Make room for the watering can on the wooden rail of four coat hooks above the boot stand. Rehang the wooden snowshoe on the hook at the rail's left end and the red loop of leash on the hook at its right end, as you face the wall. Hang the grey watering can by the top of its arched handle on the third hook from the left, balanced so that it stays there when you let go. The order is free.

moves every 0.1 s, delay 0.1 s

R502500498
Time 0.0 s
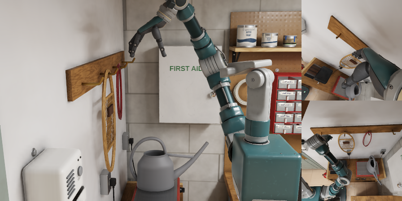C512 R500513543499600499400499509096t515488623i521606624m504606625r487607622l472604602e566527574

R501502500498501502500
R499507504494504506500
R496513509490508511500
R494520514485510515500e511532543
R493524515482511518500e506544548
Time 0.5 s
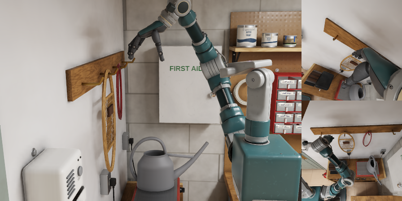C512 R497518546485598487402488519096t515488623i521606624m504606625r487607622l472604602e569534585

R492526515481512519500e501553548
R492526514481513519500e504553542
R492526514481514519500
R493526513481514520500
R493527514481513520500
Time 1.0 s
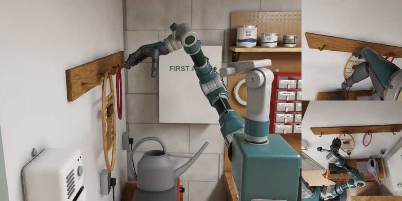C512 R491531554448578464418468548096t515488623i521606624m504606625r487607622l472604602e573559605

R492528514480513519500
R491529515480513519500
R490529513480513519500
R490529513481513519500
R490528512481513519500
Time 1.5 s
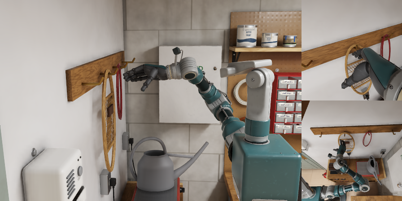C512 R484544562419541459444466576096t515488623i521606624m504606625r487607622l472604602e582580613

R491528512481513520500
R491528512480513520500
R490528511480513520500
R492521508484511516500
R496511503491506509500
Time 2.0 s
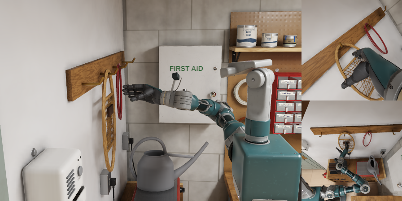C512 R479557568404500472472480594096t515488623i521606624m504606625r487607622l472604602e583588614

R499503501496503505500
R501502500497502503500
R501502500497502503500
R500503500497502503500
R499503499498502502500
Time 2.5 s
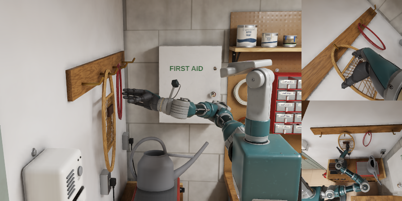C512 R478558570403492476478485596096t515488623i521606624m504606625r487607622l472604602e581588614

R499503499498502502500
R500502499497502503500
R500503500497502503500
R500503499497502503500
R499503498498502503500e494506500
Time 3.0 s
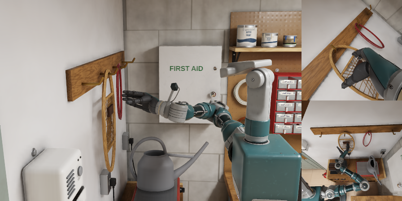C512 R477560571403486480482489598096t515488623i521606624m504606625r487607622l472604602e579587614

R499503497498501503500e494512501
R499504500497502503500e493517501
R500502500497502503500e491520501
R500503500496502504500
R500504501496502504500
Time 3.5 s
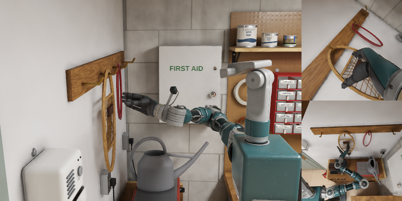C512 R476561571403480484485492599096t515488623i521606624m504606625r487607622l472604602e573595614

R500504501496503504500
R499505501496503504500
R499504500496503504500e488526496
R499504500496503504500e489526496
R500504500496503504500e491521496
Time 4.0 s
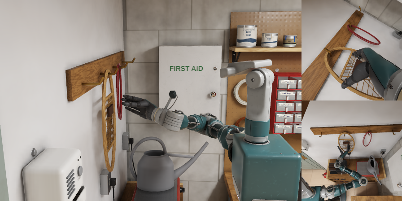C512 R475563572404473490490498600096t515488623i521606624m504606625r487607622l472604602e567606612

R500503500496503504500e492516496
R500503500496503504500
R497507501494505506500e485526490
R494513503489508510500e473548479
R491521507490509504500e477552476
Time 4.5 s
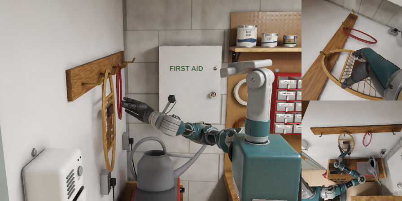C512 R474566574407463501498509600096t515488623i521606624m504606625r487607622l472604602e558619606

R491524511498507489500e493535484
R495520511504504477500e501519492
R499513507506502472500e496506496
R500508502506501475500e492497498
R498504499505501481500
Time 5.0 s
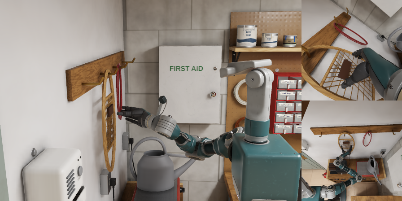C512 R470577579400495508508504600096t515488623i521606624m504606625r487607622l472604602e554629601

R499502498503501488500
R500500498
hold
R502499499
hold
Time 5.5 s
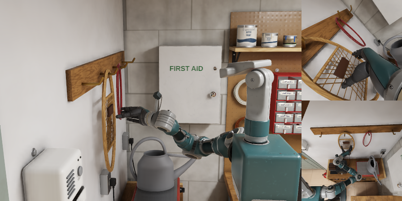C512 R470578579401505509509500600096t515488623i521606624m504606625r487607622l472604602e552627601

hold
hold
R502499497
R502498496
hold
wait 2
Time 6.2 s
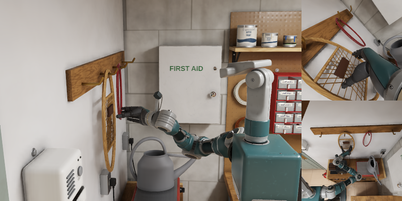C512 R470578579401505509509500600096t515488623i521606624m504606625r487607622l472604602e551627601

R491497500
R482494500
R478494500
R481495499
R485496500e494497498
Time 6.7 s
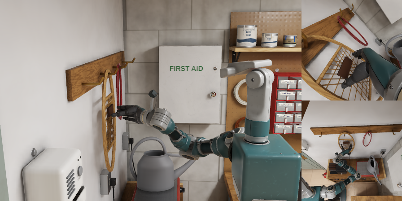C512 R463576580401506509509500600096t515488623i521606624m504606625r487607622l472604602e546627597

R489497500
R494499499
hold
R501499498
hold
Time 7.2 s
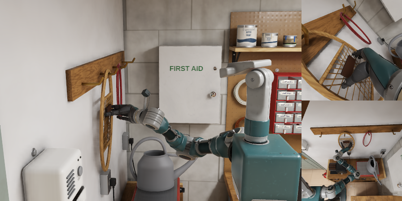C512 R458575580401505509509500600096t515488623i521606624m504606625r487607622l472604602e544626597

hold
hold
Rt500505501i500495501m500494500r500494500l500496502
Rt500511501i500489501m500489500r500489500l500492504
Rt500511501i500488501m500488500r500488500l500493504
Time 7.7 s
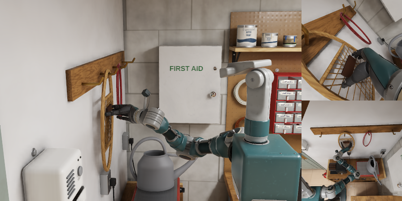C512 R458575580401505509509500600091t515493624i521599626m504600625r488600622l472600605e544626597

Rt500513500i500488500m500488500r500488500l500495502
Rt500513500i500502500m500488500r500488500l501494503
Rt500506501i500499500m500501500r500497500
Rt501519501i500490501m500497500
Rt502532498i500482500m500492499r500502500l500498501
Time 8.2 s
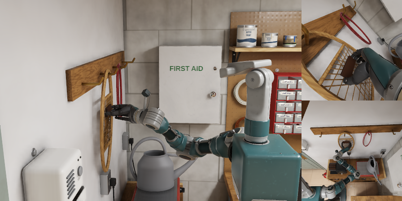C512 R458575580401505509509500600076t515502625i521593626m504594625r488588622l473592608e544626597

R502494499501500501500t502535496i499481500m500489499
R504484498501500502500t502535496i499480500m500487499r500499500l500498501
R506475498501500504500t504534496
R508472497500500504500m501486499r500499500
R507478497500500503500t507534496
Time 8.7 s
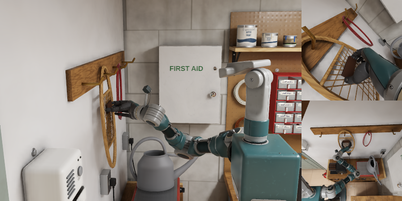C512 R460568580400502509509500600074t512504625i520593626m503594625r488588622l473589609e542624596

R504488498
hold
R501498499
hold
R508498497
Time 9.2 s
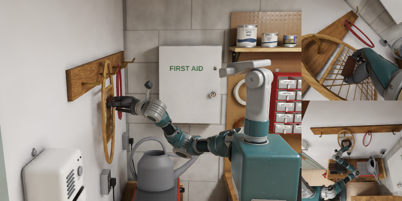C512 R460565580400501509509500600074t514504625i520593626m504594625r488588622l473589609e541623596

R519498496e512499509
R533498495e518498513
R546498493500500501500e522497514
R544498485e512498508
R529497474e493497497
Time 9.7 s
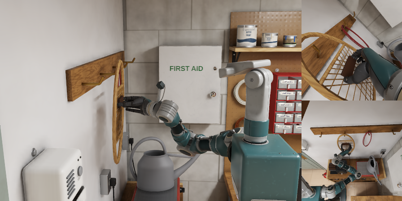C512 R477565578400500509509500600074t514504625i520593626m504594625r488588622l473589609e547622600

R514497465501500499500e469509478
R504496463501499500500e451534449
R501499471500499500500e451549430
R500500479499501499500e465537441
R501500483e478520457
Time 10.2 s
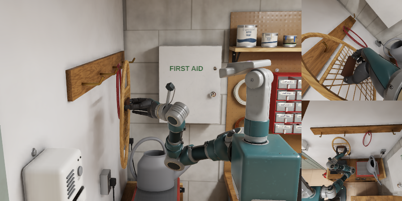C512 R480565563400502508508500600074t514504625i520593626m504593625r488588622l473589609e527635577

R502498482e483513464
R501499480e485512465
R498498469501499500500e482510454
R497498455501499499500e478509438
R496497444500500499500e479506429
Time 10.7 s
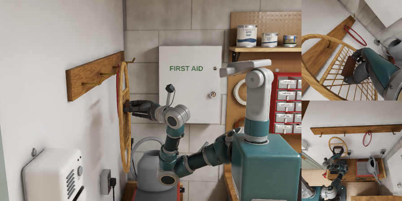C512 R479566551400503509509500600074t514504625i520593626m504594625r488588622l473589609e518640554

R497497440500500499500e486503432
R498498442500500499500e493501439
R499498444t506534496i500479500e498500445
R492498451500500500500e499497459
R482499460500500499500e497494478
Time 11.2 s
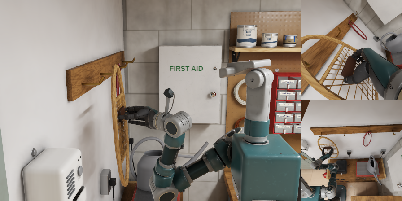C512 R477565522401505509509500600074t515504625i520593626m504593625r488588622l473589609e514639523

R471499475e495492498
R464499491e493490516
R463501501e493490526
R466503505e494490527
R477509503e500500519
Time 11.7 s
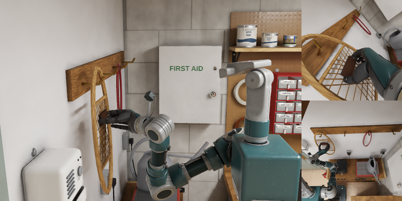C512 R459566517401506510510500600074t516504625i520593626m504593625r488588622l473589609e511634529

R489515500e507513507
R498519498e511521500
R502519498
R502514499t503534496m500487500
hold
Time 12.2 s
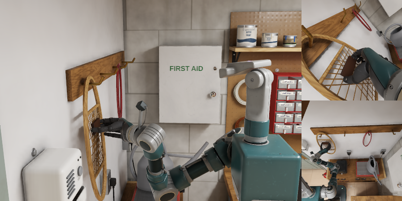C512 R456575517401506509509500600074t515504625i520593626m503593625r488588622l473589609e515641531

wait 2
R502500499t502529497i500485500m500491499
Rt502526498i500487500
Rt500513501i500501499m500497499r500503499l500501500
Rt505486498i500520492m500514495r500511498l500505498
Rt505466488i500532485m501525491r500531490l498520489
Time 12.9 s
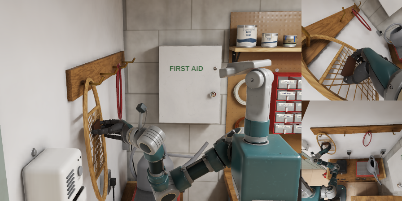C512 R456575517401506509509500600077t515504625i521596624m503596624r488590621l473590609e515642531

Rt504463485m501527489r500533487l497529481
Rt498477486i500513492m500522488r500524489l497528478
Rt495490491i500507495r500511494l498517485
Rt496496496m500506496r500507495
Rt498497497l500504496
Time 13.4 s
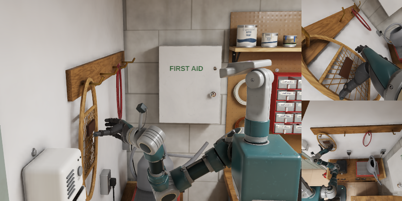C512 R456576518401506509509500600096t516465608i521628609m504629609r487627607l470622588e515642531

Rr500503498l500503497
Rt500499499
R507499498t500505505i500494505m500495504r500495504l502495506
R518499496t500512509i500488509m500489509r500489509l502491510
R528498502t500512508i500486510m500488509r500488510l502490510
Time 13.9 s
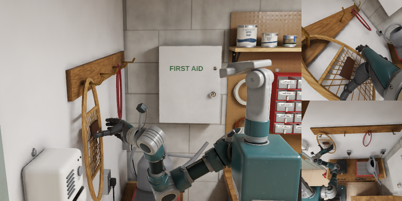C512 R457575518401505509509500600096t515466610i521626611m504627611r487628607l471621588e515642531

R533495515500500501500t500509506i500491506m500489508r500489508l501495505e507510500
R529492532t500505503i500496503m500495503r500495504l500495504e508511509
R518490545500501502500t500503502i500497502m500496502r500496502e506507521
R508489553t500502502i501500500m500499500e505503532
R504489556500501502500t500502501i500494503m500495502e507502534
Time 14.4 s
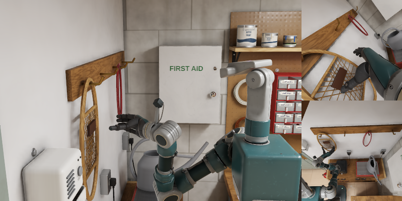C512 R470572532401503509509500600096t515479618i521614619m504614620r487615617l472611597e518646538

R505488555500500502500t500497498i500499501m500500501e508502534
R507488553501501503500t500501500m500501500e509501533
R507488553t500512503i500496501m500498500e510501532
R506488553500501502500t500499500i500501500m500501500e511500531
R506488554500501502500t500499499i500499500m500500501e512499530
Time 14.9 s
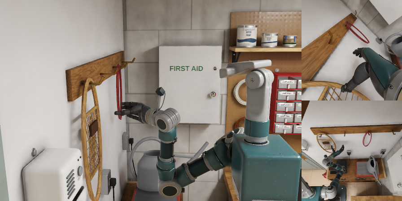C512 R471566561401500510510500599096t515486620i521610621m504612621r487614617l472611598e522646555

R506488554500501503500t500495499i500503499m500501500e513499529
R506488554t500499500e513499527
R506488554500501502500e513497526
R506488554501501502500e513497525
R506488554501501503500e513496524
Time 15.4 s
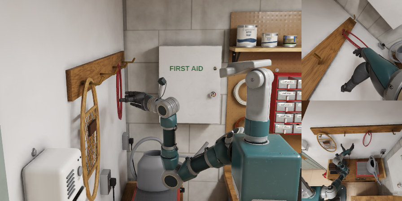C512 R474560589401497511511500599096t515481619i521613620m504613621r487614617l472611598e528644569

R506488554500501503500e512494522
R506488553500501502500e511492521
R506488553500501502500e511491521
R506488553500501503500e510490521
R506488553500501503500e510489520
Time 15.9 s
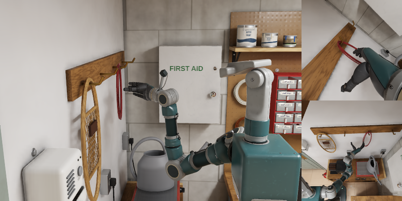C512 R476554618401493511511500599096t515481619i521613620m504613621r487614617l472611598e534640580

R505489550501501502500
R505490542501501502500
R504492530
R503495517500501501500
R502497506
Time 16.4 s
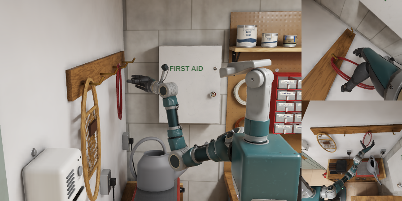C512 R477549640401490512512500599096t515481619i521613620m504613621r487614617l472611598e537634587

hold
hold
hold
hold
R501499498
